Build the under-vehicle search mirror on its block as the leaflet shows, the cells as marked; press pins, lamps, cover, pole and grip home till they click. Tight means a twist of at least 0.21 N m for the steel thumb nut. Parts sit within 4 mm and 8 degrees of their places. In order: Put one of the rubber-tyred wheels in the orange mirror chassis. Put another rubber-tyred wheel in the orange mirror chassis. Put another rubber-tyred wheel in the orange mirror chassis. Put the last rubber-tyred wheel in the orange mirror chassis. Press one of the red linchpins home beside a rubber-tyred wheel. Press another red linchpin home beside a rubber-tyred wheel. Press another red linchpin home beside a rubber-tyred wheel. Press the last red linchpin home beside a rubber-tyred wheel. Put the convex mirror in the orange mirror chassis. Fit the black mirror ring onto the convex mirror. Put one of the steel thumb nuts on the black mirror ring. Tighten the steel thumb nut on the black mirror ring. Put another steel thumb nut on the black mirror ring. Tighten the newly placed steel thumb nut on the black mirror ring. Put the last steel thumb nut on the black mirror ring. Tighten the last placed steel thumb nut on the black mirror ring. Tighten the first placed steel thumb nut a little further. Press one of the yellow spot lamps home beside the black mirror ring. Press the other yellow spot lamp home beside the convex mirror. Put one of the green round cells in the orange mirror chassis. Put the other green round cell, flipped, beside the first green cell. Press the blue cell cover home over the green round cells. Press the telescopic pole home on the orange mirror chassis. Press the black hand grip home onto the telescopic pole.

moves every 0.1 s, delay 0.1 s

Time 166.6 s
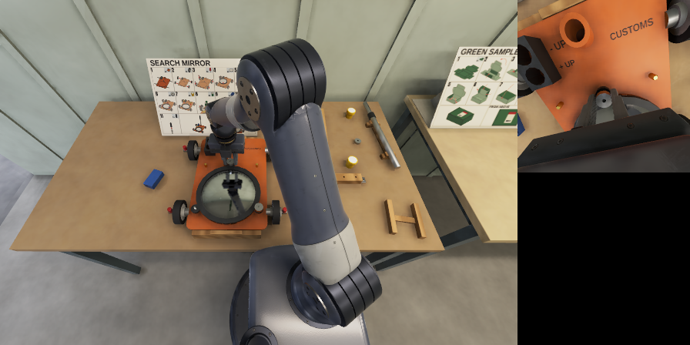C557 R475664361501600499599499488027e508547310 E500557

R500500499500556500500
R500500499500556499500
R499500500500556499500
R499500500500555500500
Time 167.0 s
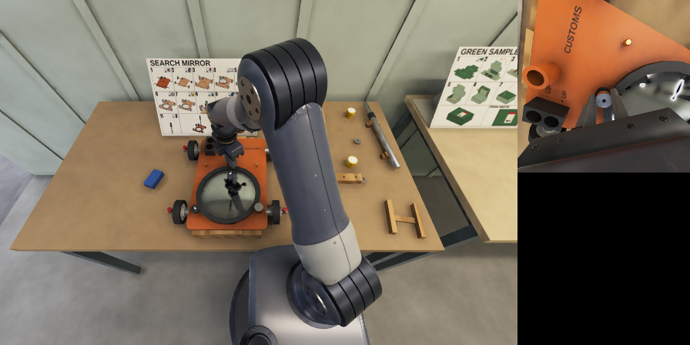C557 R475664361501600499558499418027e508547310 E500557

R499500500500555500500
R499500500500556500500
R499500500500556500500
R499500501500555500500
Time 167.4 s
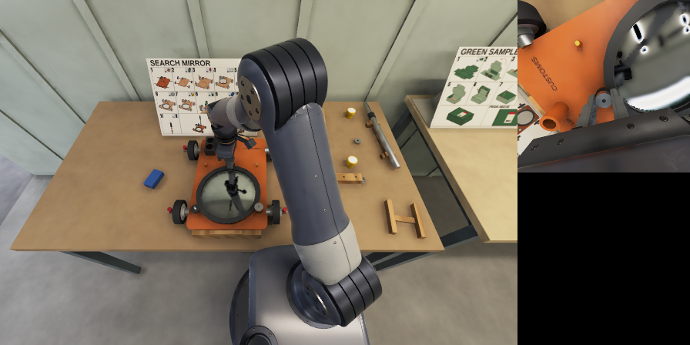C557 R475664361500600499479499402027e508547310 E500557

R499500501500555500500
R499500501501556500500
R499500501501556500500
R499500501501555500500
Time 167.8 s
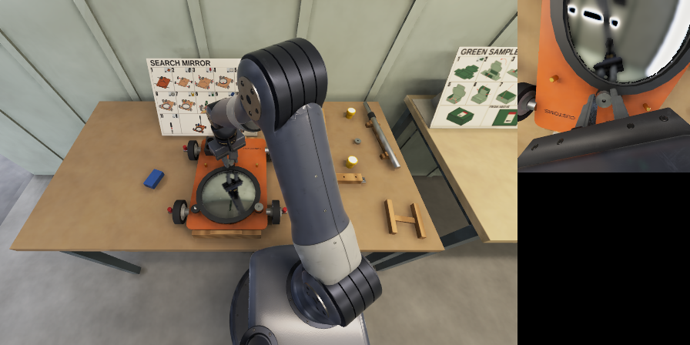C557 R475664361501600500414500449027e508546310 E500557

R500500501501556500500
R500500501501556500500
R500500501500555500500
R500500501500555499500
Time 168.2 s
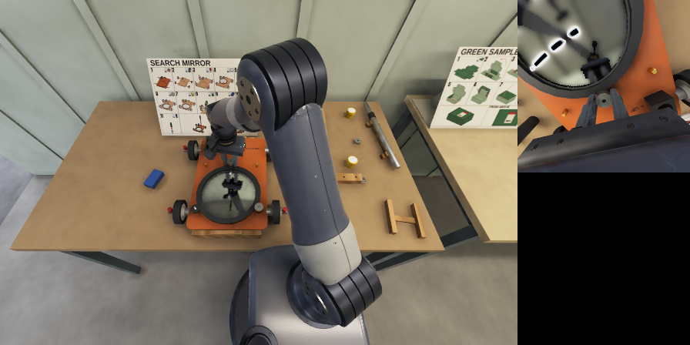C557 R475664361501600500404501529027e508546310 E500557

R500500501500556499500
R501500501501556499500
R501500501501556499500
R501500501500555500500
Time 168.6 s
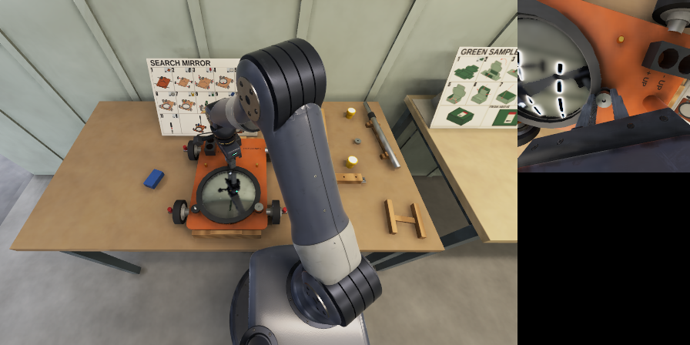C557 R475664361501600500456501590027e508547310 E500557

R501500501500556500500
R501500501500556499500
R501500500500556499500
R501500500500550500500
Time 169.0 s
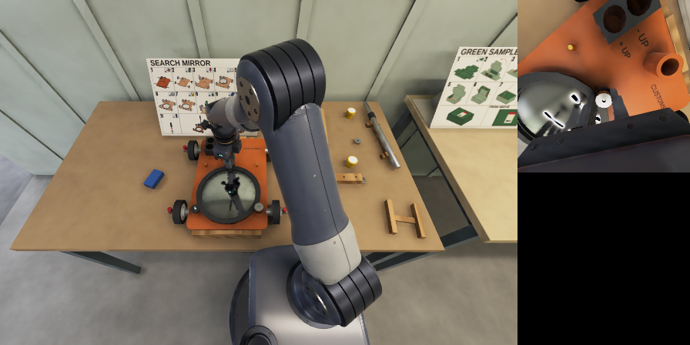C557 R475664361501600499537500593027e507547310 E500557

R501500500501530500500
R501500500500510500500
hold
hold
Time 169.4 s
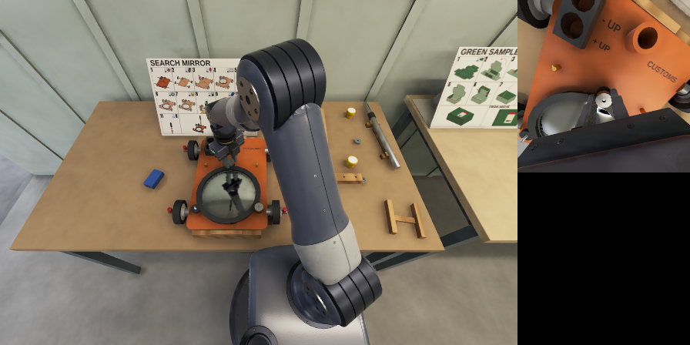C557 R475664361501600499568500573027e508547310 E500557

R501500500500500500510
hold
hold
hold
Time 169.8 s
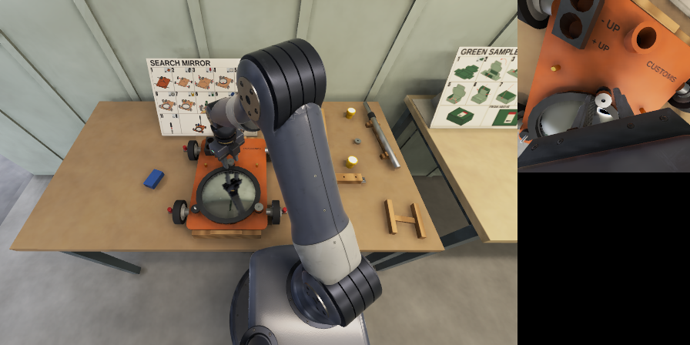C557 R475664361501600499569500573037e508547310 E500557

R500500499500494500500
R500500499500474500500
R500500500500455500500
R500500500500447500500
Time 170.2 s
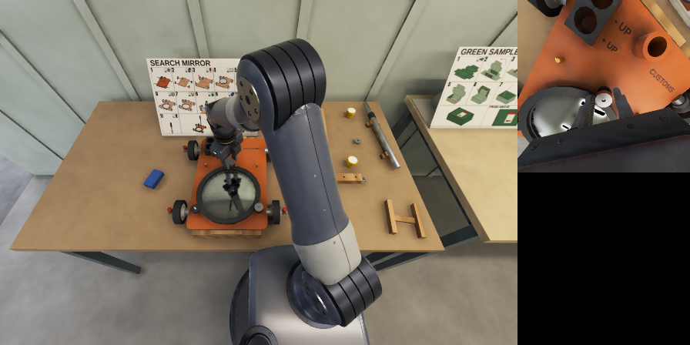C557 R475664361501600499547500588037e508547310 E500557

R501500500500445500500
R501500500500445500500
R500500500500446501500
R500500499500445501500
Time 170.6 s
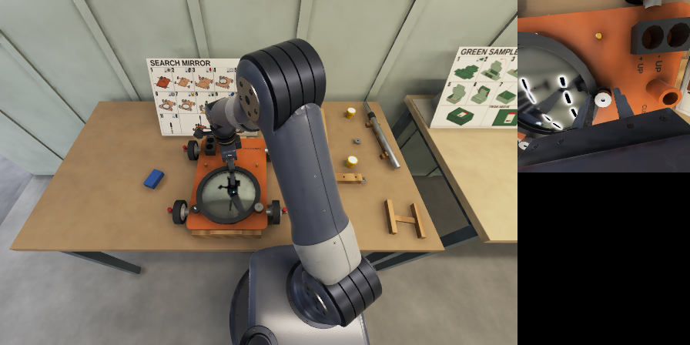C557 R475664361502600500468501595037e507547310 E500557

R501500499500445500500
R501500500500446500500
R500501500500445500500
R500500500500445500500
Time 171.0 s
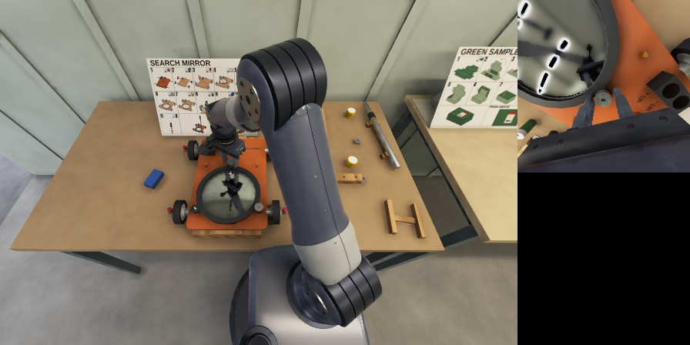C557 R475664361501600500408501540037e508546310 E500557

R500500499500445500500
R501500500500445500500
R501500500499446500500
R500500500499445500500
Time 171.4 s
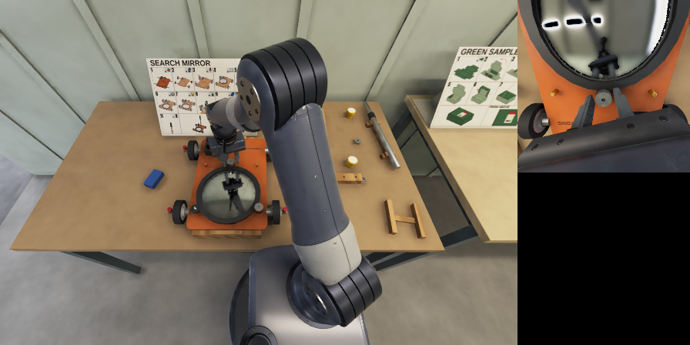C557 R475664361501600500408501460037e508546309 E500557

R500501499500445500500
R500501499500445500500
R501500500500445500500
R501500500500445501500
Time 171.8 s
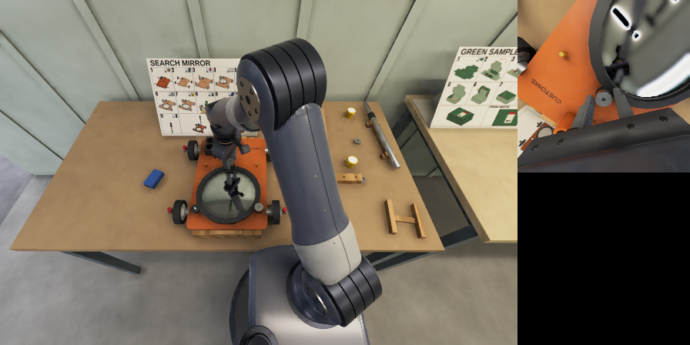C557 R475664361501600500468500405037e508547310 E500557

R501500499500446501500
R500500499500445500500
R500500500500445500500
R500500500500445500500
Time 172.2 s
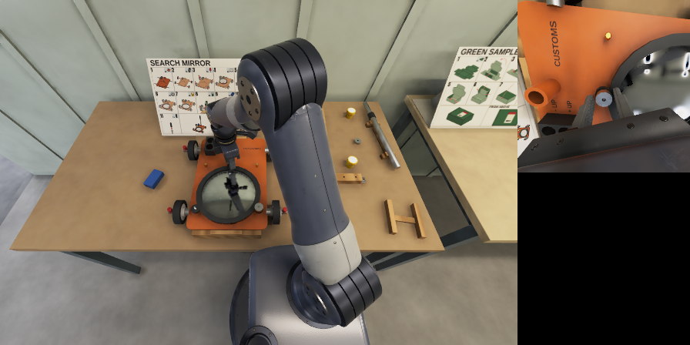C557 R475664361500600499548499412037e508547310 E500557

R501500500500445500500
R501500500500445500500
R501500500500445500500
R500500500500445501500
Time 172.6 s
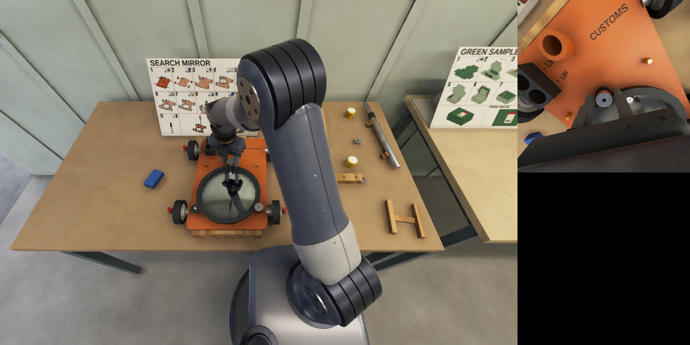C557 R475664361501600499597499476037e508547310 E500557

R500500499500450501500
R501500500500471500500
R500500500500490500463
hold
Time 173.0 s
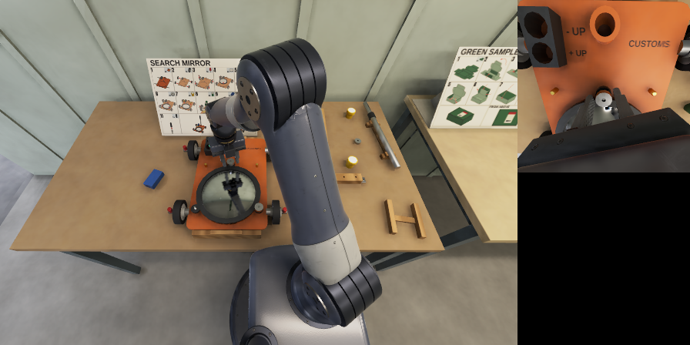C557 R475664361501600499595499532037e508547310 E500557

hold
hold
R500500499500506500500
R500500499500526500500
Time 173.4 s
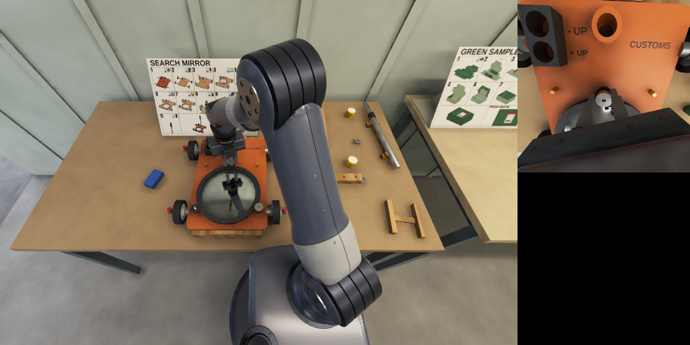C557 R475664361501600499595499532027e508547310 E500557

R500500499500545500500
R500501499500554500500
R500501499500556500500
R500501499500556500500
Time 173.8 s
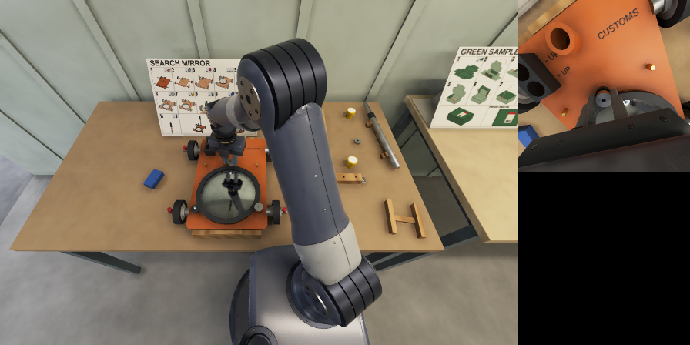C557 R475664361501600499595499468027e508547310 E500557

R500501499500556499500
R499501500500556499500
R499501500500555500500
R499501500500555500500
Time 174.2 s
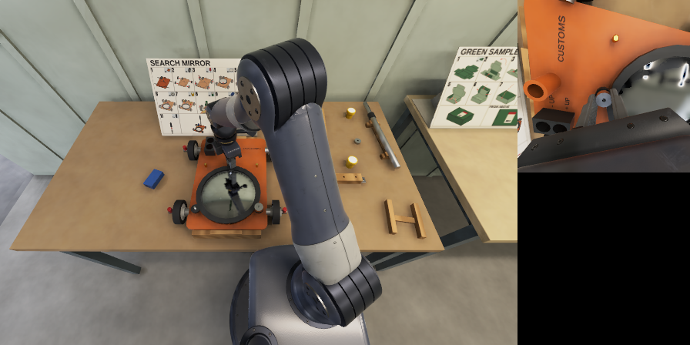C557 R475664361501600499540499409027e508547310 E500557

R499501500500556500500
R499501500500556500500
R499501501501555500500
R499501501501556500500
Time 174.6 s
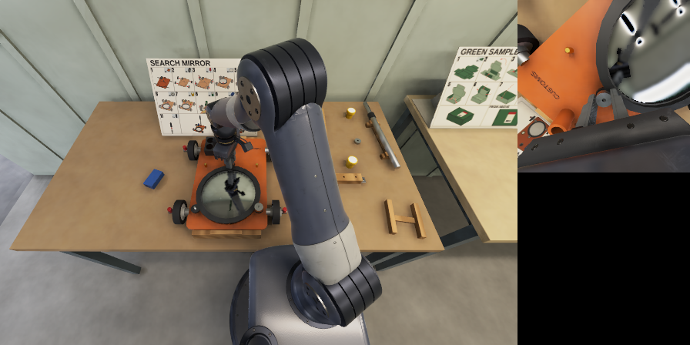C557 R475664361501600499460499408027e508547310 E500557

R499501501501556500500
R499501501501556500500
R499501501501555500500
R500501501501556500500
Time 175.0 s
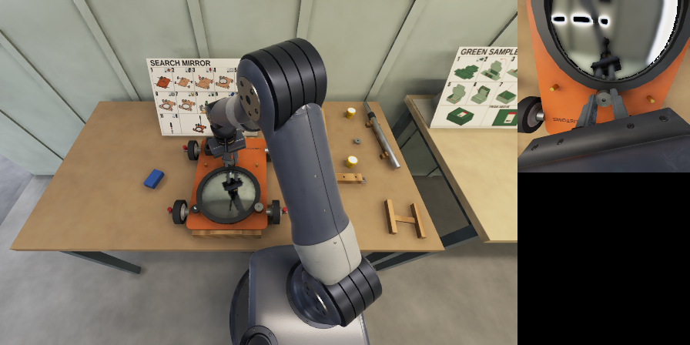C557 R475664361501600500405501467026e508547310 E500557

R500501501501556500500
R500501501501556500500
R500501501501555500500
R500501501500555500500
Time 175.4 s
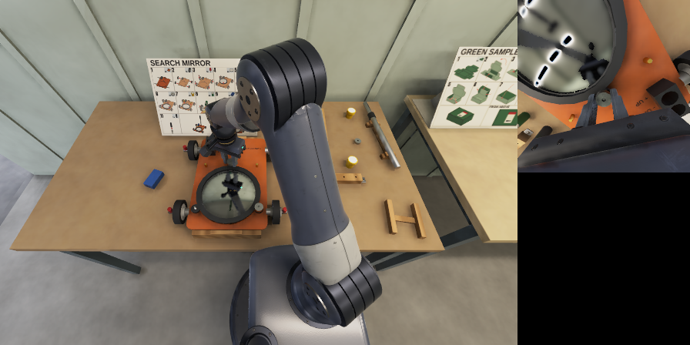C557 R475664361501600500412501548026e508547310 E500557

R500501501500556500500
R500501501501556500500
R500501501501556500500
R500501501500556500500
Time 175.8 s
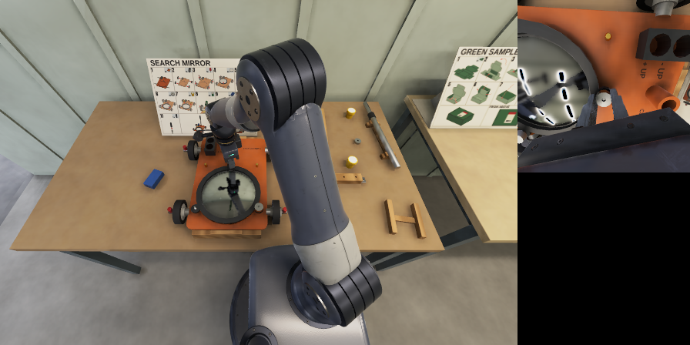C557 R475664361501600500476501597026e507547310 E500557

R501501500500556500500
R501501500501556499500
R501501500501550499500
R501501500500529500500
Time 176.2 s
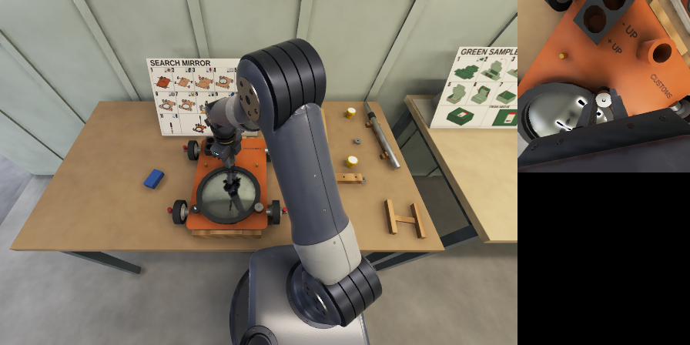C557 R475664361501600499555500584025e507547310 E500557

R501500500500510500500
hold
hold
R501500500500500500511
hold
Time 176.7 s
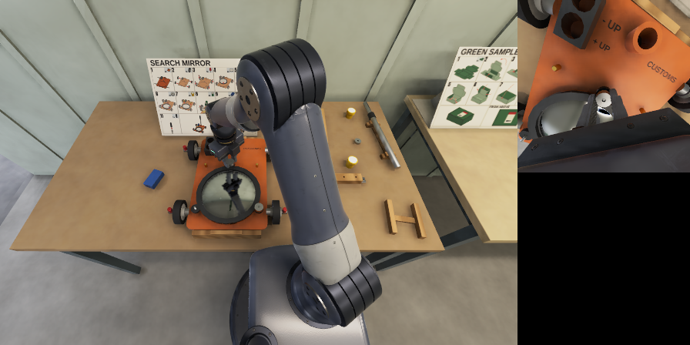C557 R475664361501600499568500573025e508547310 E500557

hold
hold
R500501499500495500500
R500501499500477500500
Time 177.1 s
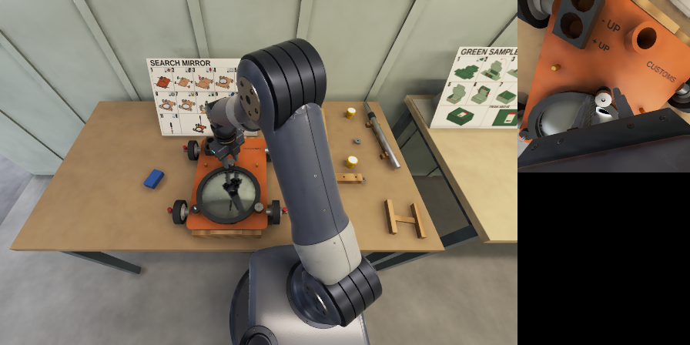C557 R475664361501600499568500573036e508547310 E500557

R500500500500459500500
R500500500500451500500
R501500500500450500500
R501500500500450500500
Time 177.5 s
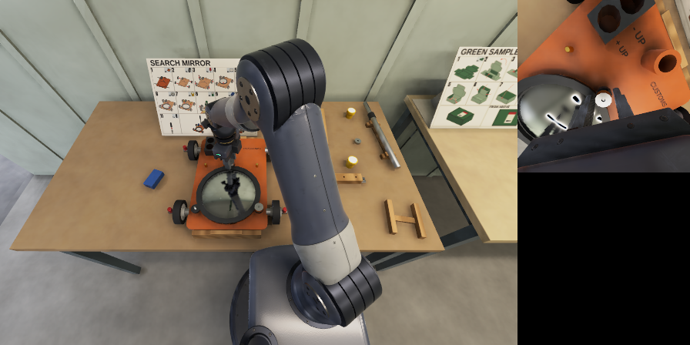C557 R475664361502600499523500597036e507547310 E500557

R500500500500450501500
R500500499500450501500
R501500499500450500500
R501500500500450500500
